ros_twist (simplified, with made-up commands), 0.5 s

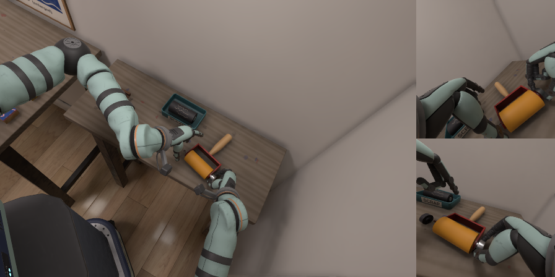R 582 10 846, -18 47 -87, 93 36 0, 10, tips 14 23 104, 13 54 105, 6 38 53. L 544 112 899, 29 -13 -95, -91 -34 -23, 60, tips 13 10 103, 13 -88 104, 5 -37 63. Base. Camera 348 -158 1616, 32 34 -89, 89 -44 15

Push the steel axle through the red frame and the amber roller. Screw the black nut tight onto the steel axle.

right_twist: {linear: {x: 0.000, y: 0.000, z: 0.000}, angular: {x: 0.00, y: 0.00, z: 0.00}}
right_gripper: {position: 0.000}
right_thumb: {thumb_x: 0.000, thumb_y: 0.000, thumb_z: 0.000}
right_index: {index_x: 0.000, index_y: 0.000, index_z: 0.000}
right_middle: {middle_x: 0.000, middle_y: 0.000, middle_z: 0.000}
left_twist: {linear: {x: -0.024, y: 0.072, z: -0.031}, angular: {x: -0.40, y: 0.13, z: -0.06}}
left_gripper: {position: 0.030}
left_thumb: {thumb_x: -0.001, thumb_y: -0.046, thumb_z: 0.001}
left_index: {index_x: 0.000, index_y: 0.045, index_z: 0.002}
left_middle: {middle_x: 0.000, middle_y: 0.000, middle_z: 0.000}
cmd_vel: {linear: {x: 0.000, y: 0.000}, angular: {z: 0.000}}
